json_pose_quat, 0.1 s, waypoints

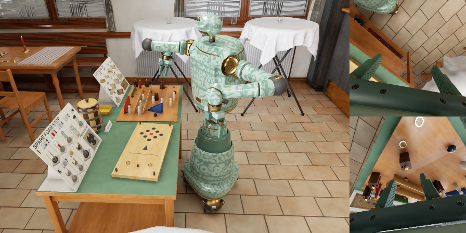R 154 -546 139, 32 11 -94, -33 94 0, 52. L 336 422 199, 0 0 -100, 0 100 0, 110. Base. Camera 1032 1328 942, -40 -76 -51, -88 47 -2
{"right": {"position": [0.154, -0.546, 0.139], "rotation": [0.169, -0.167, 0.971, 0.029], "gripper": 0.052}, "left": {"position": [0.336, 0.422, 0.199], "rotation": [0.001, 0.000, -1.000, -0.001], "gripper": 0.110}, "base": [0.000, 0.000, 0.000]}

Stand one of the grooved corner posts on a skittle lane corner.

{"right": {"position": [0.162, -0.544, 0.138], "rotation": [0.062, -0.170, 0.983, 0.011]}, "left": {"position": [0.337, 0.422, 0.199], "rotation": [0.000, 0.000, -1.000, 0.000]}, "base": [0.000, 0.000, 0.001]}
